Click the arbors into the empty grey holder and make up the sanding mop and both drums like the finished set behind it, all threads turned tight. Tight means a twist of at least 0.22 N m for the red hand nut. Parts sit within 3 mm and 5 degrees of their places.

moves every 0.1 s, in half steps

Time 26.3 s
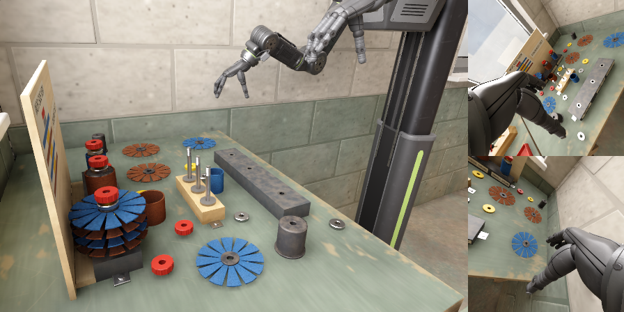C523 R501548493500600500400500493080t513490603i518589604m503590605r489590602l476588586e577522547 L546509390500600500600500507081t513510603i518411604m503410605r489410602l476412586e642480382

R503498503 L503498503
R503492503 L503492503
R501480502e499482498 L503478503e499482498
R501464502e499464498 L501464502e499464498
R501456502e500452500 L503456503e500452500
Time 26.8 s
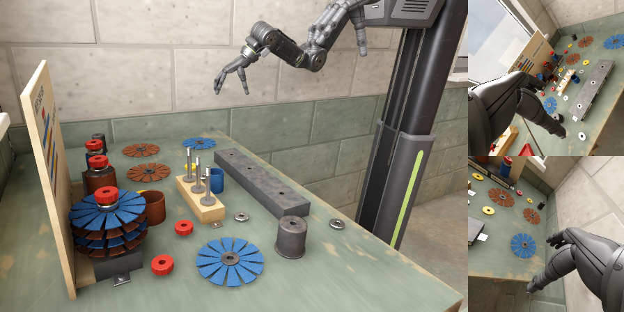C523 R501545493500600500400500493080t513490603i518589604m503590605r489590602l476588586e577519547 L546505390500600500600500507081t513510603i518411604m503410605r489410602l476412586e642478382

R503462503e502460499 L503462503e500460500
Re502476499 Le500476500
hold
R501498502
hold
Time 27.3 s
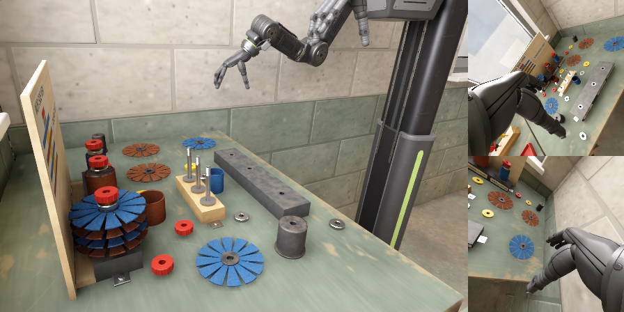C523 R501540493500600500400500493080t513490603i518589604m503590605r489590602l476588586e577514547 L546501390500600500600500507081t513510603i518411604m503410605r489410602l476412586e642473382

hold
hold
hold
L502508499498498501500
L501534492498492504500e507530515
L500572487498486510500e514562532
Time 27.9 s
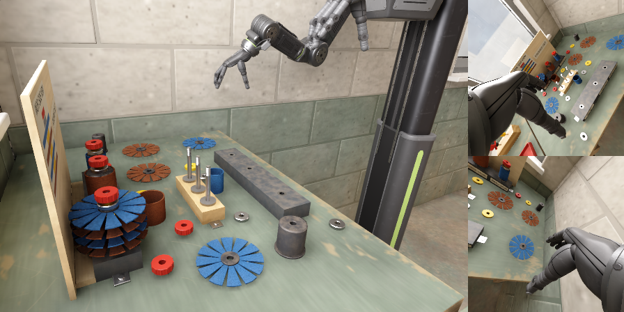C523 R501540493500600500400500493080t513490603i518589604m503590605r489590602l476588586e577514547 L546505388499600499600501510081t513510603i518411604m503410605r489410602l476412586e643474383

L495612494497482515500e518596555
L484642521497482518500e512618576
L468656564497488521500e498632596
L448648612495498525500e481632613
L432620652495508528500
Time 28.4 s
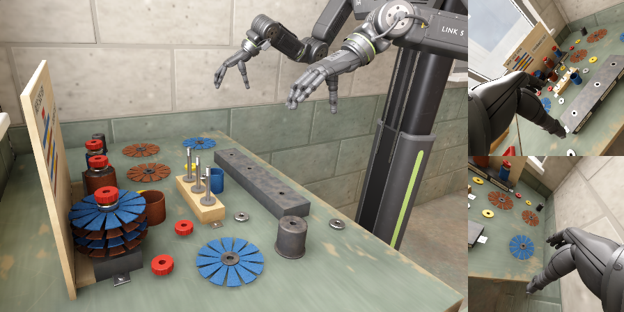C523 R501540493500600500400500493080t513490603i518589604m503590605r489590602l476588586e577514546 L539536399484599497597516518081t513510603i518411604m503410605r489410602l476412586e644499400

L427582667495514528500
L435546652497516524500e461570591
L457520607499512517500e473540557
L480504557
hold
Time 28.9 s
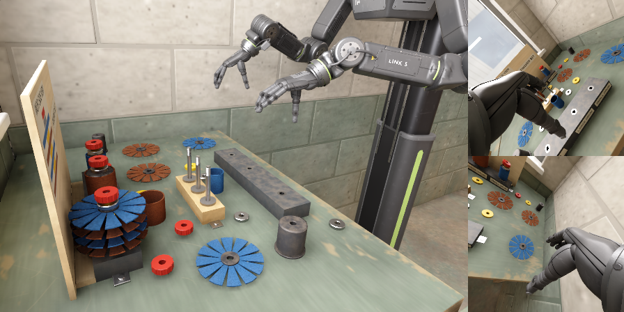C523 R501540493500600500400500493080t513490603i518589604m503590605r489590602l476588586e577514546 L528544424471596497595529510081t513510603i518411604m503410605r489410602l476412586e637514418

L500498506500502503500
hold
hold
hold
B505502504
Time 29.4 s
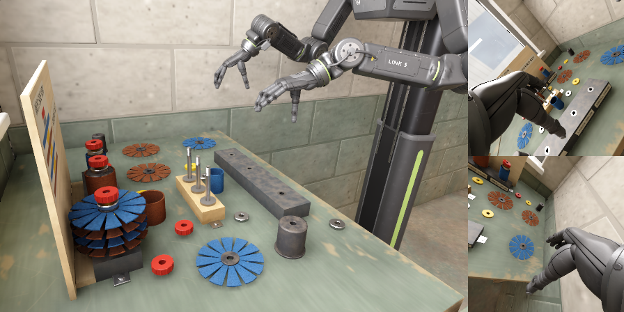C523 R501540493500600500400500493080t513490603i518589604m503590605r489590602l476588586e577514546 L527544424470595497595530509081t513510603i518411604m503410605r489410602l476412586e637514418

L504498502 B514506511
B524512520
L495504497502500499500 B533517527
B541521534
B547523539
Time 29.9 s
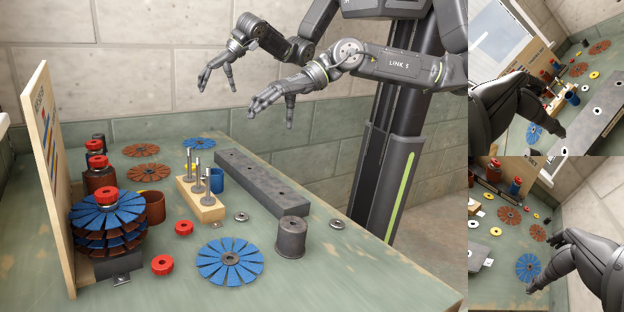C523 R487540472500600500401500484080t513490603i518589604m503590605r489590602l476588586e561514534 L520544405471595494594530518081t513510603i518411604m503410605r489410602l476412586e631514411

B552526544
B555528546
B556529547
B556529547
B554528546
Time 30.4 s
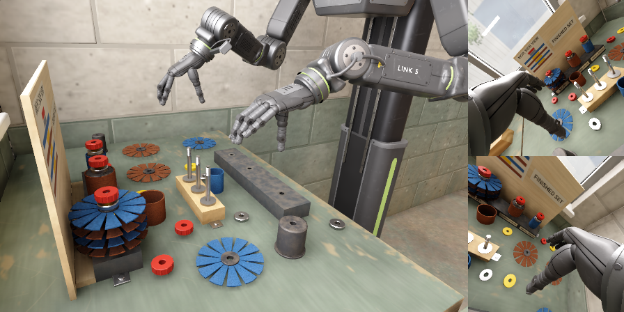C523 R467540428500600500406500467080t513490603i518589604m503590605r489590602l476588586e530514503 L511544369472595489589530534081t513510603i518411604m503410605r489410602l476412586e620514393

B550526542
B545523537
B538519532
B529514525
B520509517
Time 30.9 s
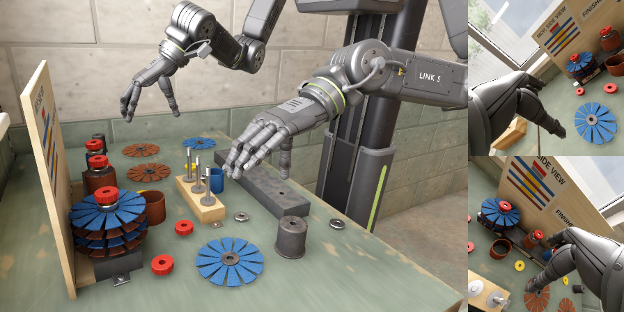C523 R459541398500600501410501456080t513490603i518589604m503590605r489590602l476588586e511514476 L509545343474596487585530544081t513510603i518411604m503410605r489410602l476412586e614514379

B511505509
hold
hold
hold
hold
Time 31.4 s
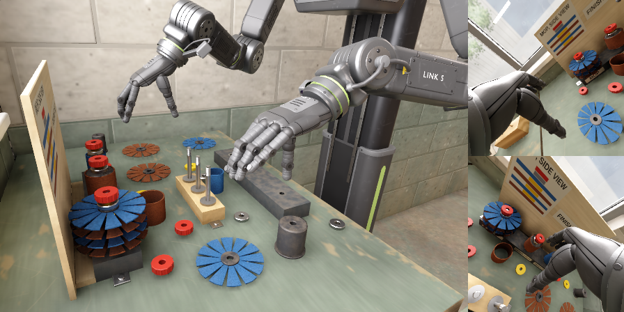C523 R459540395500600500411500455080t513490603i518589604m503590605r489590602l476588586e508514473 L510544341474595486584530545081t513510603i518411604m503410605r489410602l476412586e613514377

hold
hold
Rr500498500
Ri501500500m501500500r500479500l501492504
Ri502500500r501454487l503466504
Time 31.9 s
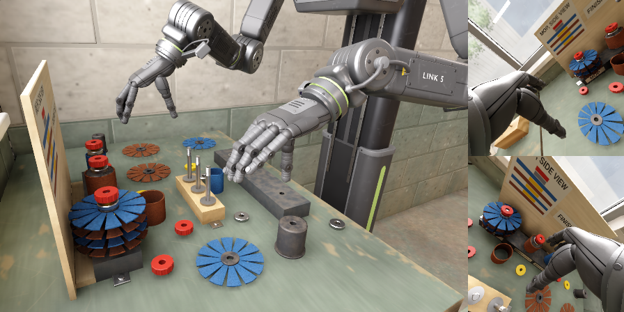C523 R458540394500600500411500455080t513490603i518589604m504590605r489577603l477583588e508514473 L509544341474595486584530545081t513510603i518411604m503410605r489410602l476412586e613514377

Rm502500500r502450465l506448486
Rr502467455l505456465
Rr501490469l503479463
Rr501499486l500497479
Rr500500496l500500493
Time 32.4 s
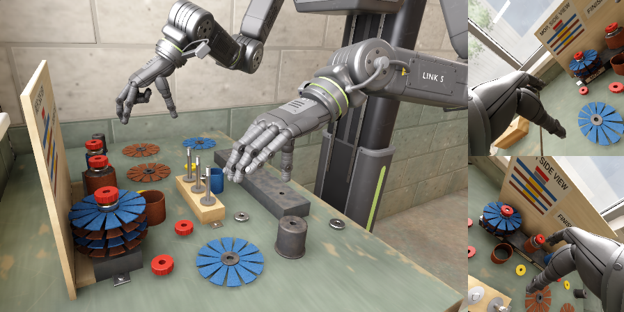C523 R458540394500600500411500455080t513489603i520589604m505590605r491534558l482532554e508514473 L509544341474595486584530545081t513510603i518411604m503410605r489410602l476412586e613514377

R505502506500496500500t500503501i500494501m500497500l500500496
R515512511498484501500t500509501i500488501m500491500
R526526518497468503500t500511501i500486501m500488500r500500499
R535534523495458504500t500512500i500488500m500488500e483510570
R538536526495454504500t500511500i500489500m500488500e462500582
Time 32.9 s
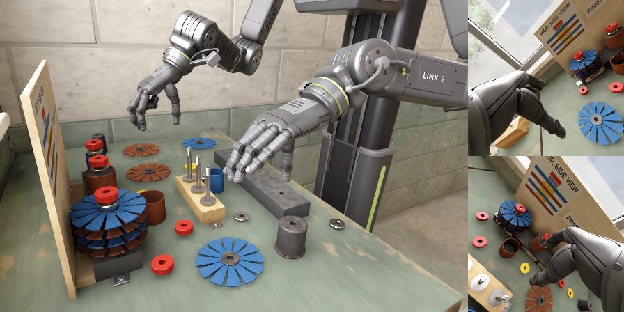C523 R463545396498600499421498439059t513502605i520572606m505576605r492534556l482532550e508516480 L509544341474595486584530545081t513510603i518411604m503410605r489410602l476412586e613514377

R539538527497454503500t500512500i500489500m500488500e455492583
R539540527496452501500t500514500i500489500m500488500
R538540526496452501500t500512500i500489500m500488500
R538538526496452501500t500510500i500494500m500490500
R536536524497454503500t500503500i500496500m500495500
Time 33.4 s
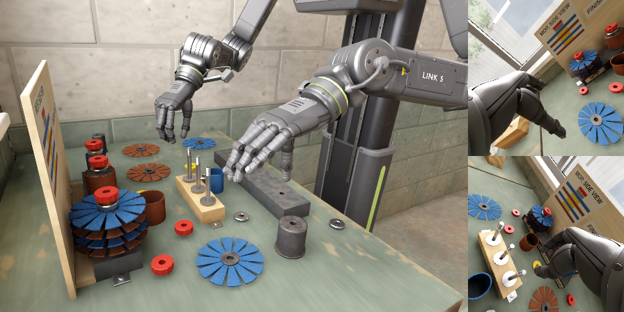C523 R471554402497600495448494415026t513519605i520558606m505558605r492534555l482532550e502515496 L509544341474595486584530545081t513510603i518411604m503410605r489410602l476412586e613514377

R535534523497458503500t500503500m500497500
R523522517497472500500t500503499i500496499m500498499
R511510509t501513497i499493498m500493498r500500498l501501498
Rt500503499i500499499m500498499r500499500l501501500
Rt500508498i500497499m500496499r500500499l500501499
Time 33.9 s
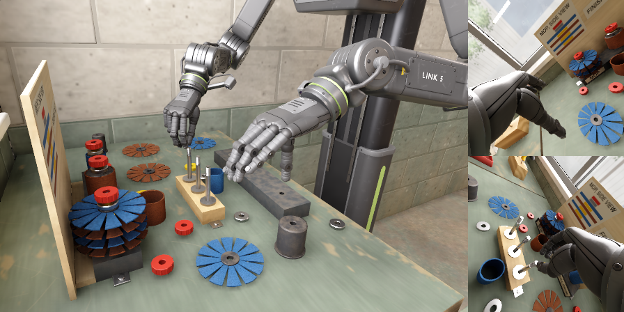C523 R475557404498600494462493408013t513527603i519553604m505553604r492533555l482533549e500514502 L509544341474595486584530545081t513510603i518411604m503410605r489410602l476412586e613514377

Rt499495501i501504501m500503501r500500501l500500501
hold
Rt500494502
R503498503
hold
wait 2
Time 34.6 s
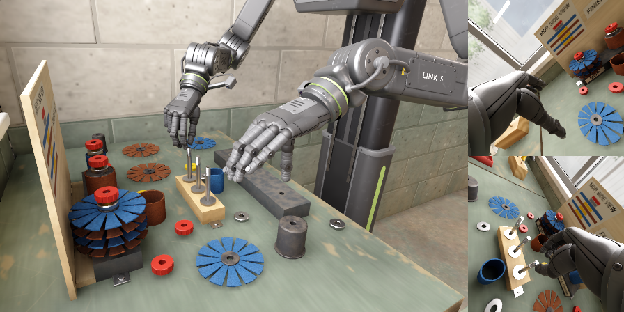C523 R475557404498600494462493408021t513522605i520556605m505556605r492534555l482533550e500514502 L509544341474595486584530545081t513510603i518411604m503410605r489410602l476412586e613514377

R506504508
R510510512
R509520511
R506528508
R503538503
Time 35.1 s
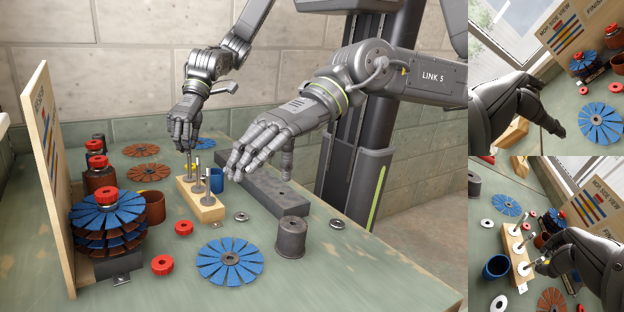C523 R476561405498600494462493408021t513522605i520556605m505556605r492534555l482533550e502514503 L509544341474595486584530545081t513510603i518411604m503410605r489410602l476412586e613514377

R503546500
R501552502
R501552502
R501544502
R501534502
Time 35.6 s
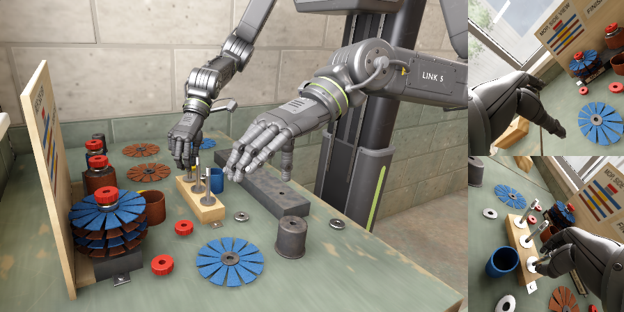C523 R476571405498600494462493408021t513522605i520556605m505556605r492534555l482533550e504516501 L509544341474595486584530545081t513510603i518411604m503410605r489410602l476412586e613514377

R503524503
R501516504
R501508502
hold
hold
hold
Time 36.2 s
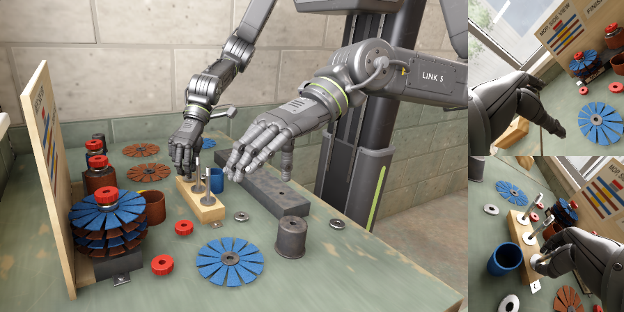C523 R476575405498600494462493408021t513522605i520556605m505556605r492534555l482533550e505516500 L509544341474595486584530545081t513510603i518411604m503410605r489410602l476412586e613514377

Rt500504500i500498500m500498500
Rt500506500i500496500m500496500
Rt500506500i500496500m500496500
Rt500506500i500495500m500496500
Rt500505500i500495500m500495500
Rt500505500i500495500
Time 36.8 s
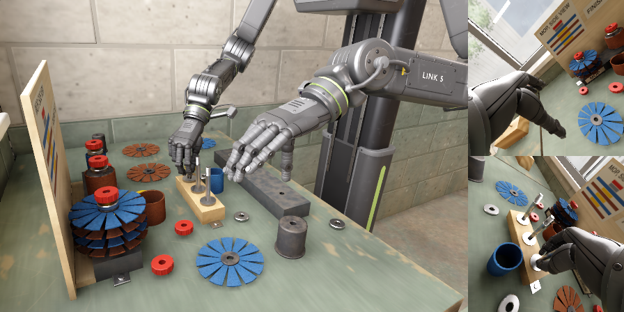C523 R476575405498600494462493408009t513529605i520551605m505551605r492534555l482533550e505516500 L509544341474595486584530545081t513510603i518411604m503410605r489410602l476412586e613514377

Rt500500499i500495500m500495500
Ri500495500m500495500
Rt500501499i500497500m500499500
Rt500509498i499499499m500500499r500500499l500500499
Rt501512497i499499499m500499499r500500497l500500498
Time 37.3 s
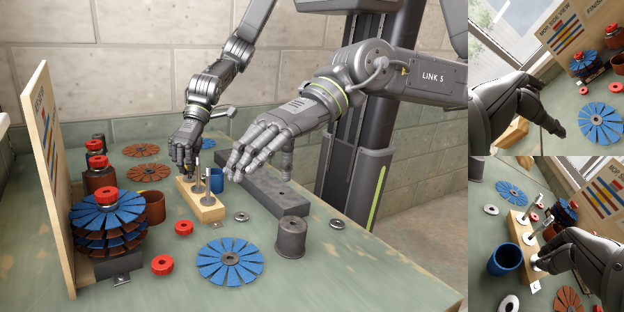C523 R476575405498600494462493408004t513530605i520545606m505547605r492534555l482533550e505516500 L509544341474595486584530545081t513510603i518411604m503410605r489410602l476412586e613514377

R501486504t501510498i499499499
R500474503t500506499l501500498
R501464502t500504499i499497499m499497498r500500498l501500498
R501462502
R501460502t500505498r500501498l500500498
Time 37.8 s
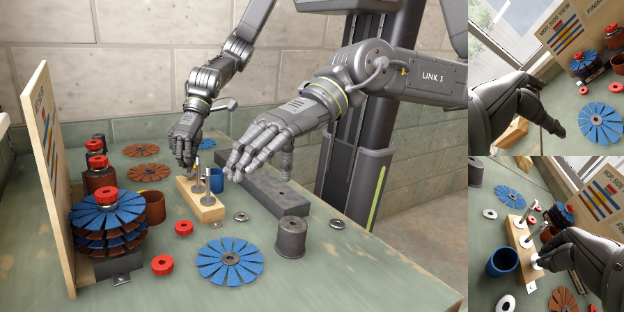C523 R476570405498600494462493408003t513532605i520547606m505547605r492534552l483533547e504516501 L509544341474595486584530545081t513510603i518411604m503410605r489410602l476412586e613514377

R503458503500502500500t500507498i499496499m500497499l500501499
R505450506500512500500t500508498r500501498l500501499
R509442513500522500500i499495498l500501499
R518442527500534500500m500496498r500501498l500501498
R527450540500540500500
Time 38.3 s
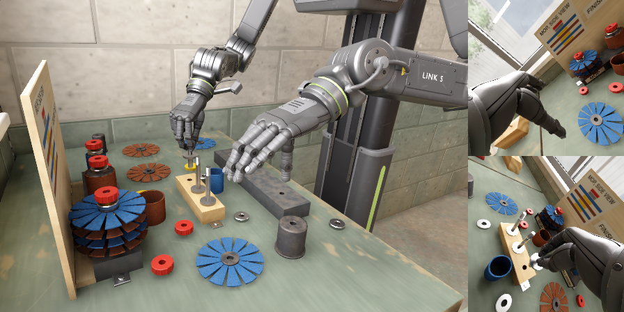C523 R477560407497600494454493411002t513532605i520547606m505548605r492535550l482534545e507516504 L509544341474595486584530545081t513510603i518411604m503410605r489410602l476412586e613514377

R534470552500544500500
R538488560501544502500e567518532
R540504563501546502500e573514533
R542514562501546502500
R542520562500544500500
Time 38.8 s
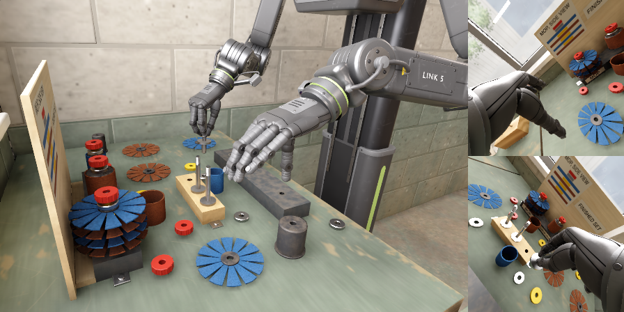C523 R484556418495600495428493431002t513532605i520546605m505547605r492535548l482535544e522520511 L509544341474595486584530545081t513510603i518411604m503410605r489410602l476412586e613514377

R542520562500544500500
R540520563500544500500
R542520562501544502500e595500516
R542520562501544502500e606496510
R542520562501544502500e603492507
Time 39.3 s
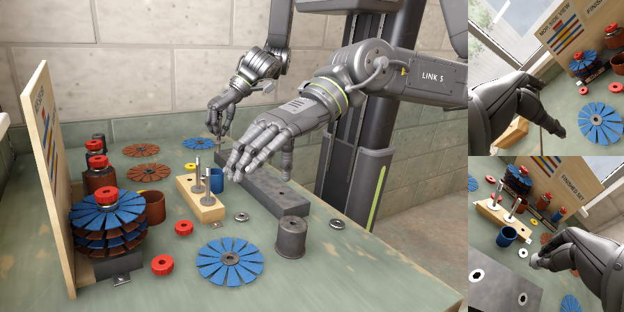C523 R494561433494600497408493462002t513532605i520546605m505547605r492535548l482535544e541520516 L509544341474595486584530545081t513510603i518411604m503410605r489410602l476412586e612514377

R541520560500544500500e586486508
R537518555500538500500
R525514536500526500500
R513506518
hold
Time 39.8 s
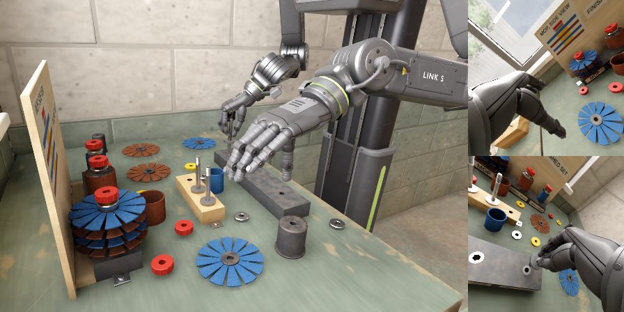C523 R501564443493600498401493486002t513532605i520546605m505547605r492535548l482535544e555518518 L510544341474595486584530545081t513510603i518411604m503410605r489410602l476412586e613514377

R500500503503500500500
hold
hold
R504502502500500497500
R505504503500500494500
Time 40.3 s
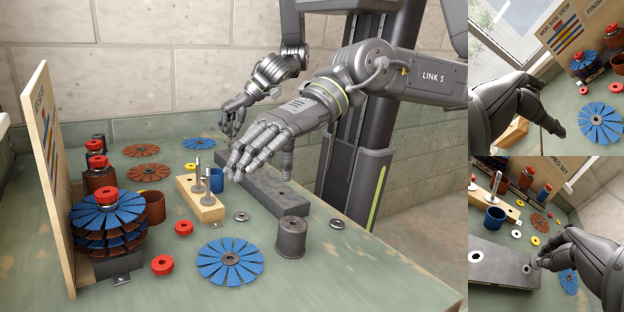C523 R500564443493600500401493486002t513532605i520546605m505547605r492535548l482535544e555518517 L509544341474595486584530545081t513510603i518411604m503410605r489410602l476412586e613514377

R507504505502500493500
R507504505502500493500
hold
R503502503
hold
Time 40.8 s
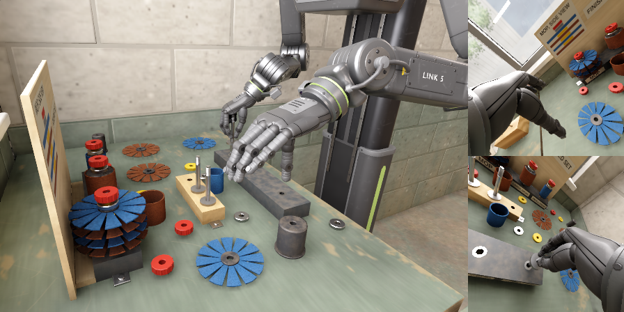C523 R502565444498600501401498486002t513532605i520546605m505547605r492535548l482535544e555518517 L509544341474595486584530545081t513510603i518411604m503410605r489410602l476412586e613514377

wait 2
R503502500
R503504500501500502500
R503508500
R501512502
R501514502
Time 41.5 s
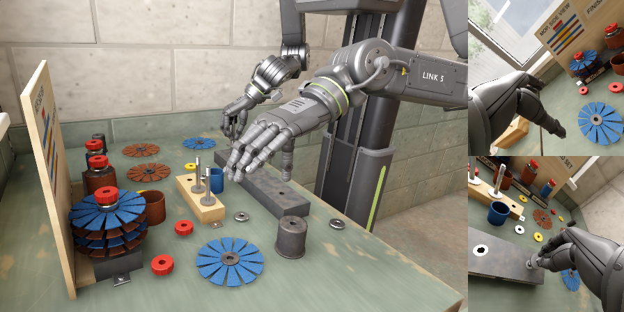C523 R502567443497600501401497486002t513532605i520546605m505547605r492535548l482535544e555518517 L509544341474595486584530545081t513510603i518411604m503410605r489410602l476412586e613514377

R500514503
R500514503
R500512503
R501508502
hold
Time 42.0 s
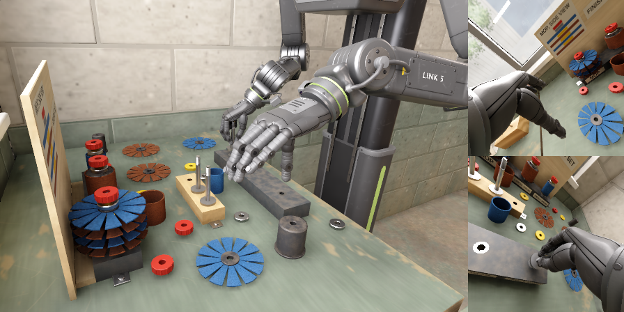C523 R502570444497600501401497486002t513532605i520546605m505547605r492535548l482535544e555518517 L509544341474595486584530545081t513510603i518411604m503410605r489410602l476412586e613514377

hold
hold
R501506502
R501514502
R498522501
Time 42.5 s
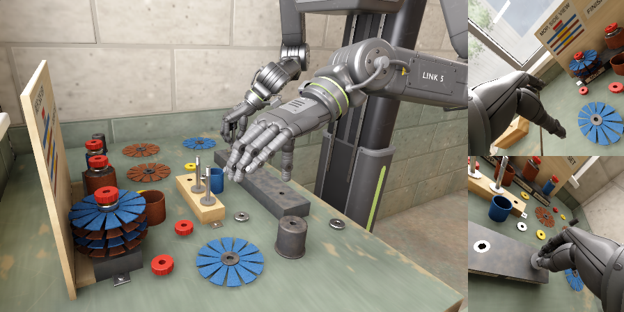C523 R502571443497600501401497486002t513532605i520546605m505547605r492535548l482535544e555518516 L509544341474595486584530545081t513510603i518411604m503410605r489410602l476412586e613514377

R498524501
R500526503
R501526502
R503528503
R501528502
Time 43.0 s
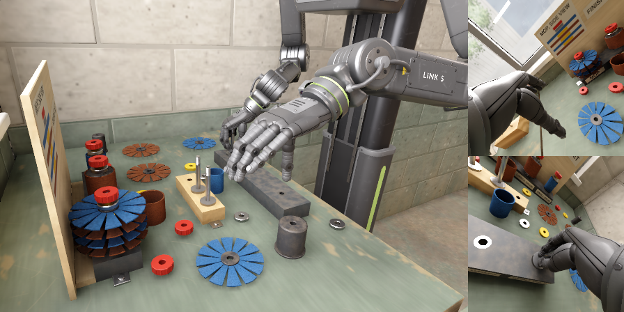C523 R502576443497600501401497486001t512532605i520546605m505547604r492535548l482535544e555518516 L510544341474595486584530545081t513510603i518411604m503410605r489410602l476412586e612514377

R501524502
R503526503
R503528503
R501526502
R501520502
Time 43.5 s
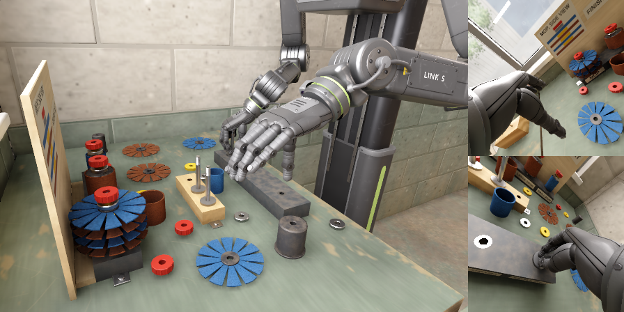C523 R502576443498600501401498486001t512533605i520546605m505547604r492535548l482535544e554519515 L510544341473595486584530545081t513510603i518411604m503410605r489410602l476412586e612514377

R501512502
R501502502
R503492503e500500506
R503488503e498498507
R503484503
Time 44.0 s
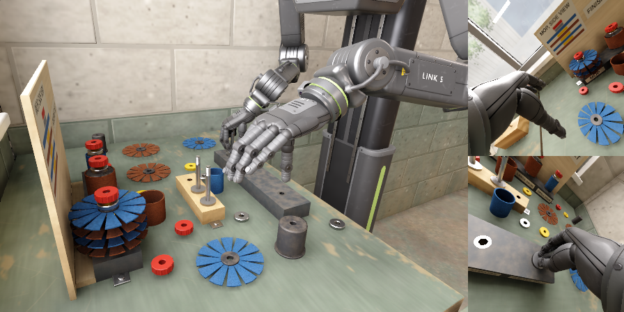C523 R502576443498600501401498486002t512532605i520546605m505547605r492535548l482535544e554519516 L509544341474595486584530545081t513510603i518411604m503410605r489410602l476412586e613514377

R501486502
hold
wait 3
Lr500501500
Li501500500m501500500r500517501l501507503
Li502500500r501544490l503531505
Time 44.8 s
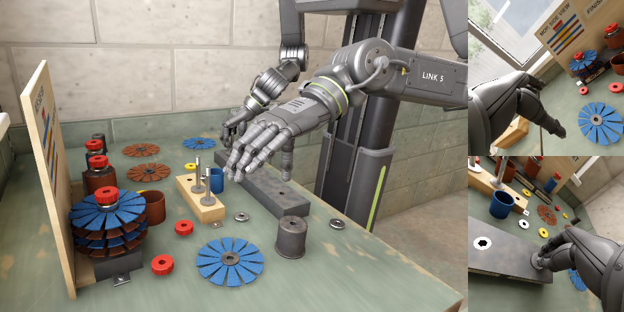C523 R502575443497600501401497486002t512533605i520546605m505548605r492535548l482535544e554518516 L509544341474595486584530545081t513510603i518411604m504410605r489414603l477414587e613514377

Lm502500500r502553464l506551489
Lr502537456l505546464
Ll505523460
Lr501501488l501503476
Ll499499492
